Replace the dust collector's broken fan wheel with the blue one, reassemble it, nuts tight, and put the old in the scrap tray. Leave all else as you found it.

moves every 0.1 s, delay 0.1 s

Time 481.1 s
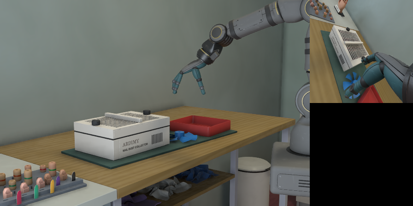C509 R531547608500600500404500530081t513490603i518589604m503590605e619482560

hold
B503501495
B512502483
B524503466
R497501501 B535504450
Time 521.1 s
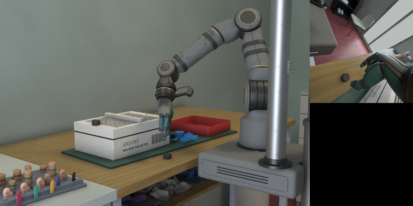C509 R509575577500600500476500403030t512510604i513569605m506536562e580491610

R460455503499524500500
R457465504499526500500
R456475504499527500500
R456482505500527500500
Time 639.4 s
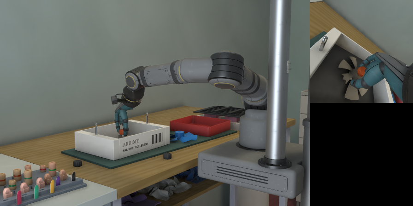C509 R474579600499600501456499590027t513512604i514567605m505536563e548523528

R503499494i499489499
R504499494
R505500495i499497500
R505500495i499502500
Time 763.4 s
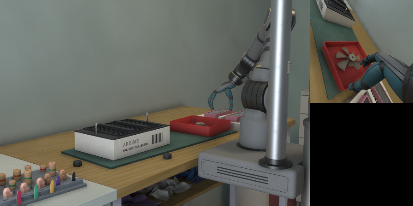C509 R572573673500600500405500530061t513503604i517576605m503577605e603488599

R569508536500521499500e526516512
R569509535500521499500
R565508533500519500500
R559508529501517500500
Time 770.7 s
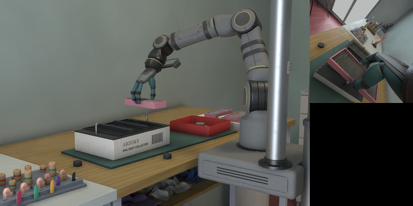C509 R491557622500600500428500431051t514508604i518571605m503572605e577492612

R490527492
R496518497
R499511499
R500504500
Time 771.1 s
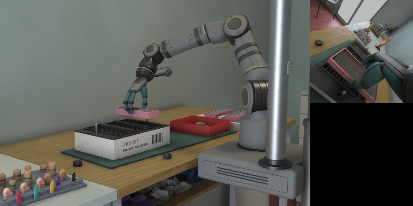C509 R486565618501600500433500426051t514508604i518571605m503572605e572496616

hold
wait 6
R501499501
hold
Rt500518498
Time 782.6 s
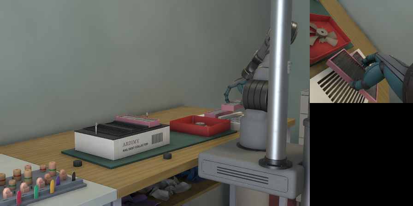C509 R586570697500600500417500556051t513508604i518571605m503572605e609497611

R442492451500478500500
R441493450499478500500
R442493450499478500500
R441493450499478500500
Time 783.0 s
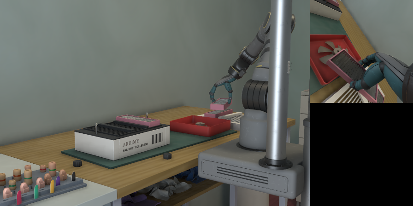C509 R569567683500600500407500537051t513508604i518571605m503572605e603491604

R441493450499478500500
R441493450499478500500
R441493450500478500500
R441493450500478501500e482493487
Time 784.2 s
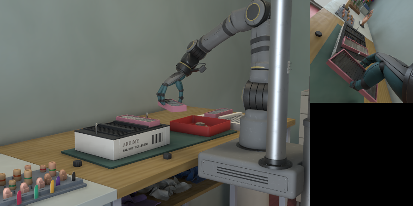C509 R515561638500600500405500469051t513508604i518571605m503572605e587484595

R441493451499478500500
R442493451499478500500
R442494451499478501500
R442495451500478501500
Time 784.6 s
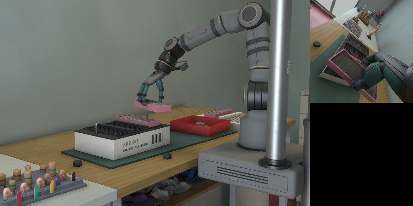C509 R497558624501600500415500448051t513508604i518571605m503572605e582487603

R444498453500479501500
R453508460500483500500
R463518468500487500500
R477524480500491500500
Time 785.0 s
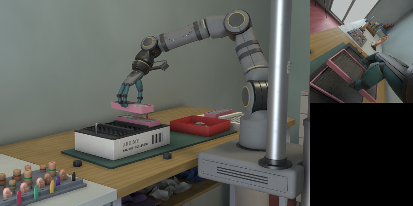C509 R480558610500600500428500431051t513508604i518571605m503572605e570493611

R488524489
R495517496500498501500
R499510499
hold
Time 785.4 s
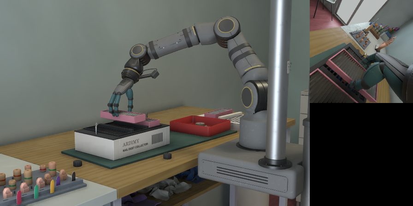C509 R474565605501600500434500425051t513508604i518571605m503572605e564498614

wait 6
R501499501
hold
hold
hold
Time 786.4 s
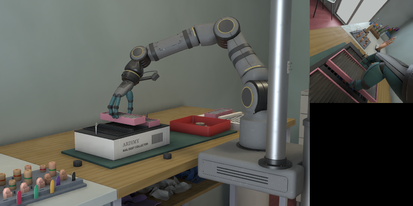C509 R474566605500600500434500425051t513508604i518571605m503572605e564498615

hold
R501502500499501500500
R501504500
R502505500498502500500
R502505500
R501505500
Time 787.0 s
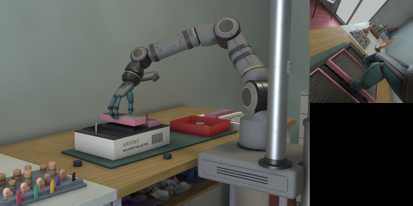C509 R475567605500600499433499426051t513508604i518571605m503572605e564498615

R500505500
R500505500
R500505501
hold
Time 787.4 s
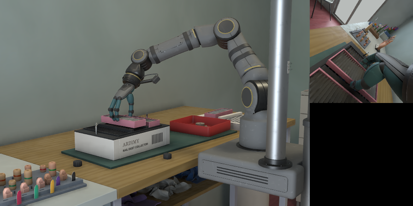C509 R475568605500600498432498427051t513508604i518571605m503572605e564499616

R501503502
R501503502
R501504501
R501504500
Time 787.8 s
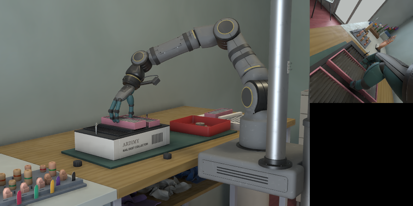C509 R475570605500600498432498427051t513508604i518571605m503572605e564499616

R501503499
R501503499
R500503500
R500503500
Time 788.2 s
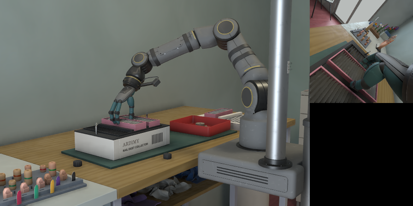C509 R475571605500600498432498427051t513508604i518571605m503572605e564499616

hold
R500501501
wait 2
R500500501500501500500t501513499i499490499m501497499
Rt500504500i500497500m500499500
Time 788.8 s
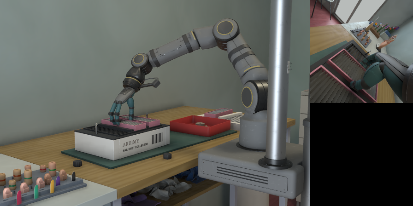C509 R475572605500600498432498427051t512508604i518571605m503572605e564500617

Rt500499500i500501500m500501500
R500500500500500500500t500499500i500501500m500501500
Rt500498500i500502500m500502500
R500499500t500498500i500502500m500503500
R500492500t500496500i500504500m500504500
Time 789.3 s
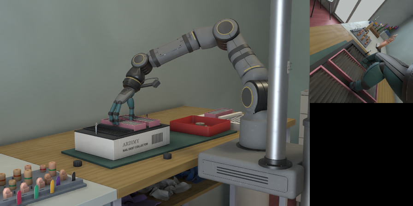C509 R475572605500600498432499427056t512505604i518573605m503574605e564500616

R501484501m500502500
R503472504500501500500
R507465509500503500500
R517466520500507500500
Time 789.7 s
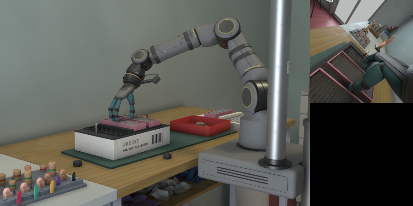C509 R475567605500600498431498427062t512502604i518576605m503576605e564498615

R527474533500512500500
R537487545500516500500t501500500
R544497553500519499500
R547505557500521499500
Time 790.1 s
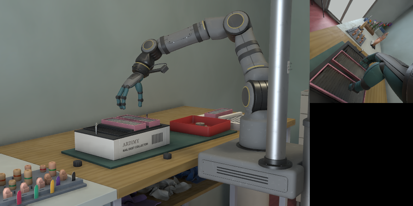C509 R483559615499600498423498436062t513502604i518576605m503576605e572493612

R549508558500522499500
R549510559500522499500
R550510559500522499500e526496495
R549511560500522500500
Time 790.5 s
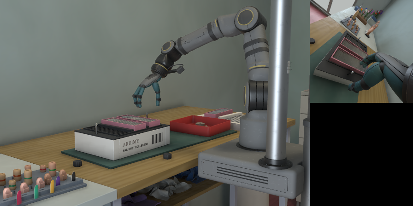C509 R498562632500600498411499455062t513502604i518576605m503576605e582490608

R549511560500522500500
R549511560501522500500
R549510559501522499500
R549510559501522499500
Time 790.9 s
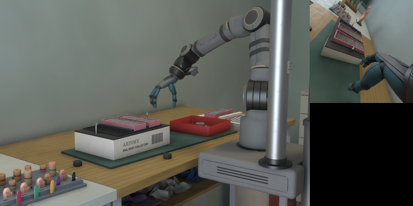C509 R513565649499600498403499476062t513502604i518576605m503576605e589490608

R549510559500522499500
R549510559500522499500
R550510559500522499500
R549510559501522499500
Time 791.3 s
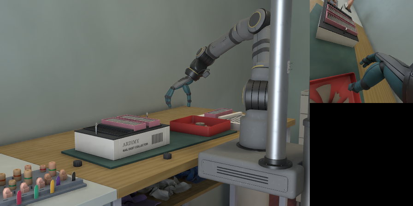C509 R528568667499600498400499499062t513502604i518576605m503576605e593491610

R549511559501522500500
R549511560501522500500
R549511560501522500500
R549511559500522499500
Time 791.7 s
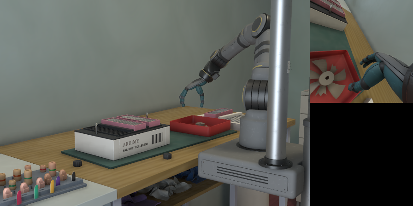C509 R543571685499600499402499522062t513502604i518576605m503576605e597495615

R549511559500522499500
R549511559500522499500
R548510558501522499500
R546510555501521499500
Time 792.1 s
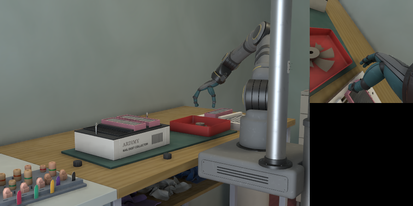C509 R558574703499600499410500544062t513502604i518576605m503576605e600502621

R542509550501519499500
R533507540501515499500
R525505530501511499500
R514503518501507500500
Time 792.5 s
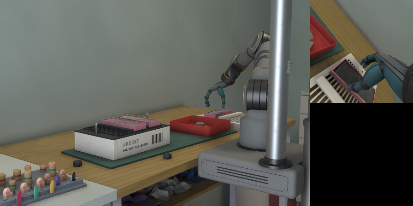C509 R570577717500600499420500560062t513502604i518576605m503576605e600510628

hold
hold
hold
hold
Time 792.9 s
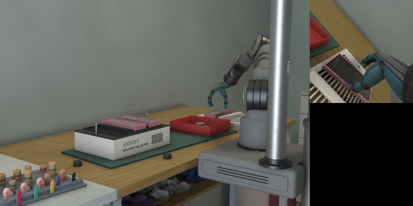C509 R573578720500600500423500564062t513502604i518576605m503576605e600513630

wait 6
R500505499500499500500
R501510498
R502515498500498500500
R502517498500498500500
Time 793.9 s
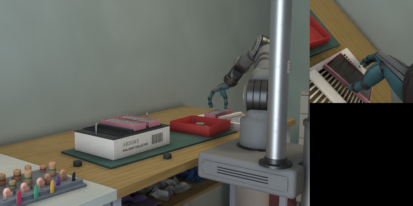C509 R573579720500600500422500563062t513502604i518576605m503576605e601513630

R501515499
R500512499
R500508499
hold
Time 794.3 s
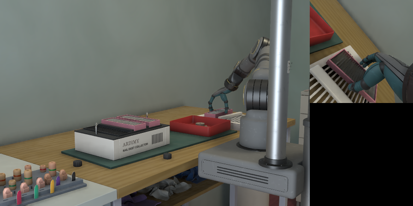C509 R574584720500600500422500562062t513502604i518576605m503576605e602515631

hold
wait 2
Rt500506500i500495500m500495500
hold
Rt500506500i500495500m500495500
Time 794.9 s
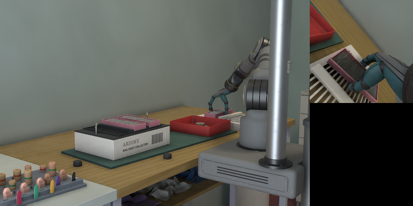C509 R574585720500600500422500562060t513503604i518576605m503576605e602515631

Rt500501500i500495500m500495500
Rt500504500i500498500m500499500
Rt500511500i500495500m500498500
Rt500518499i500491500m500497500
Rt501518498i499490499m500495499
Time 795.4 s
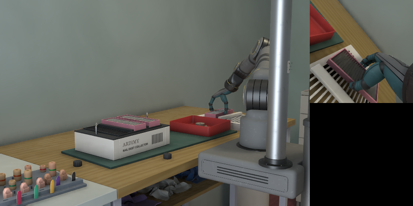C509 R574585720500600500422500562053t513506604i518571605m503572605e602515631

Rt501518498i499488499m500493499
hold
R499498500
R499491500
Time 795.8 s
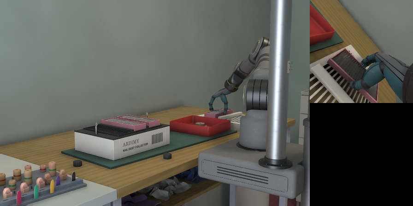C509 R574585720500600500422500562051t513508604i517571605m503572605e602515631

R499482500
R497469498500499500500
R494459493500497500500
R484457481500493500500
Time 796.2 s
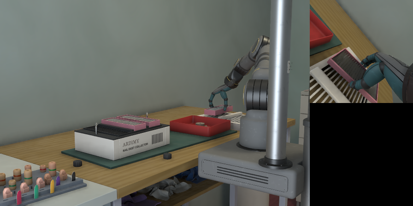C509 R574579719500600500421500562051t513508604i517571605m503572605e601514630

R473461468500489500500
R462472455500485500500
R455481447500482500500
R451488442499481500500
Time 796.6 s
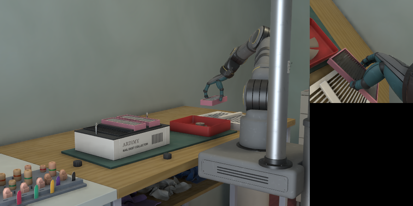C509 R566568710500600500415499553051t513508604i517571605m503572605e600505625

R449491440499480499500e494474472
R448493439499480500500
R449494439500480500500
R449494439500480500500
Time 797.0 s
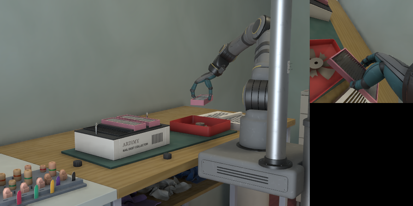C509 R550565693500600500406500534051t513508604i517571605m503572605e598496616

R449494439499479500500
R448494439499479500500
R449494439499479500500
R449493439499480500500
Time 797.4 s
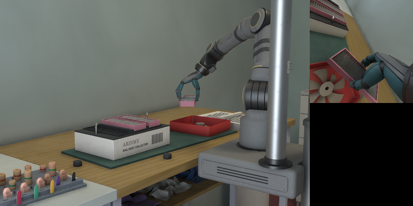C509 R535563675500600500401500513051t513508604i517571605m503572605e594491609

R449493439500480500500
R449493439500480500500
R449494439500480500500
R449494440499480500500
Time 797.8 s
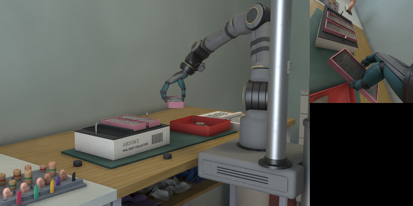C509 R519561656500600500400500492051t513508604i517571605m503572605e589488603

R449494440499480500500
R449493440499480500500
R449493439500479501500
R449493439500480501500
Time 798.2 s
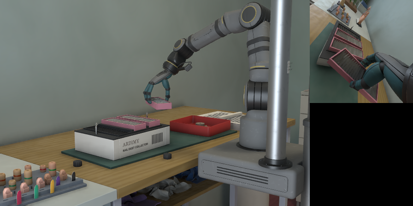C509 R503559638501600500404501472051t513508604i517571605m503572605e584487601

R449493440500480501500
R449493440499480500500
R449493440499480500500
R449494440500480500500
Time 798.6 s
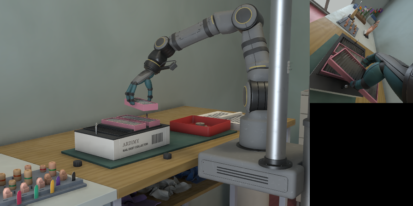C509 R487557620500600500412500452051t513508604i517571605m503572605e578488604

R450494440500480501500
R451496441500480501500
R453500444500481501500
R461512453500485500500
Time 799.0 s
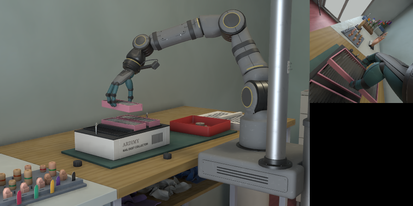C509 R472556603500600500424500435051t513508604i517571605m503572605e567493608

R471523465500489500500
R483528479
R492527490499496501500
R497519496
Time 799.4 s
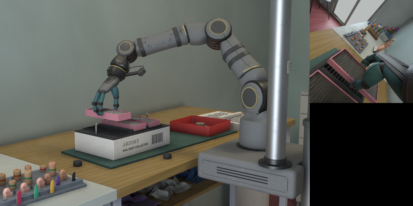C509 R463562592501600500432501426051t513508604i517571605m503572605e555499610

hold
R500504500500500500500
hold
hold
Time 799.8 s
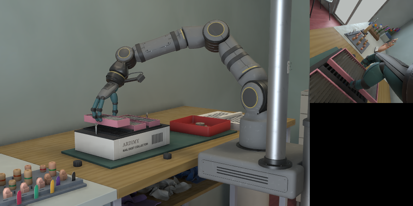C509 R462566591500600500433500425051t513508604i517571605m503572605e554501611

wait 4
R501499501
hold
hold
R501499501
hold
hold
R501501501
R501503501
R502505500
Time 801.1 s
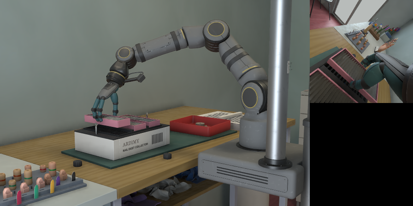C509 R463566591500600500433500425051t513508604i517571605m503572605e554501611

R502506500
R502507500
R501507500
R501506500
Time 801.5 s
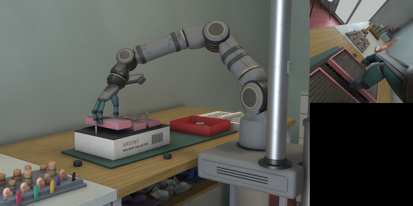C509 R463568591500600500433500425051t513508604i517571605m503572605e554501611

R500505500
R500505500
R500504501
R500503502
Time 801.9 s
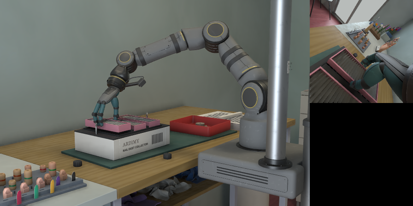C509 R463570591500600500433500425051t513508604i517571605m503572605e553501612

R501503502
R501504502
R501503501
R502503500
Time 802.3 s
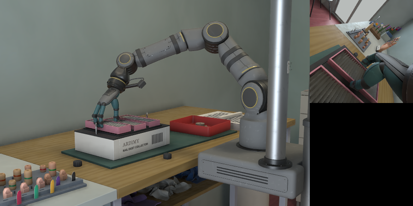C509 R463571591500600500433500425051t513508604i517571605m503572605e553502612

R501503499
R501504499
R500503500500499500500
hold
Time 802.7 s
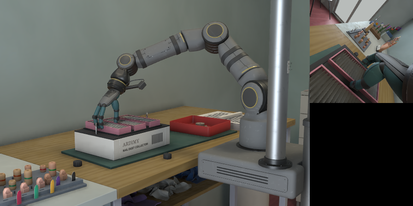C509 R463572591500600500433500426051t513508604i517571605m503572605e553502612

R500501500
Rt500517498i501488499
hold
hold
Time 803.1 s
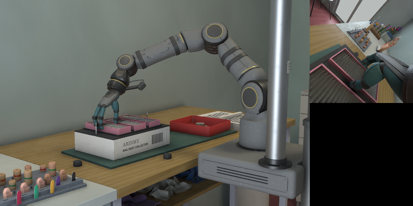C509 R463572591500600500434500425051t513508604i518571605m503571605e553502613

R501500499500500500500t500511500i500493500m500496500
R501500499500501500500t500503500i499498500m500499500
Rt500499500i499501500m500501500
R500500500500500500500t500499500i500502500m500502500
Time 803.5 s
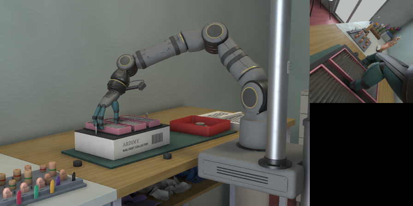C509 R463572591500600499433500426052t513506605i518571605m502571605e553502613

R500500500500499500500t500499500i500502500m500503500
R500499500t500498500i500503500m500504500
R500493500t500497500i500504500m501506500
R500484500t500496500m501506500
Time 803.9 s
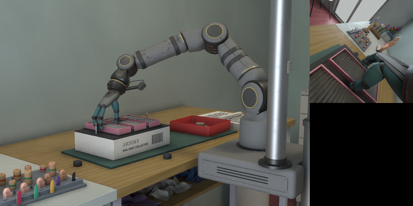C509 R463572591500600499433500425057t512504605i518574605m502573605e553502613

R501470501t500498500m501505500
R503459503500501500500m501504499
R510455510500503500500m501501500
R519459520500507500500m500498500
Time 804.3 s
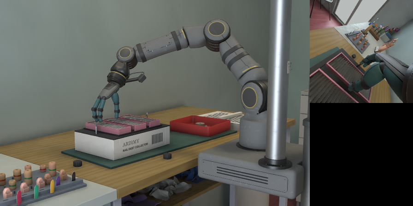C509 R463564592500600499433500426063t512502605i518577605m503579605e554500611

R532471532500511500500e539478494
R543484543500515500500m500498500e547477493
R550497550500518500500
R553505554500519500500
